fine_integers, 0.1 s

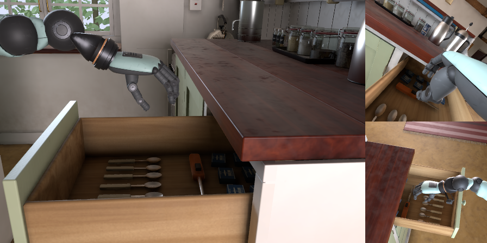R 429 -28 185, 36 11 -93, 93 2 36, 44, tips 15 17 125, 23 76 126, 5 76 125, -13 76 122, -34 76 110. Camera 411 -706 377, 10 94 -34, 99 -10 2
42866,-2766,18489,20178,21016,4916,4448,1485,1684,12480,2313,7634,12568,500,7631,12548,-1338,7612,12187,-3421,7634,10960

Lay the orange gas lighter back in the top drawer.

40760,-2826,21611,19863,20907,5272,4483,1497,1617,12478,2338,7638,12566,500,7638,12545,-1348,7618,12183,-3475,7641,10960
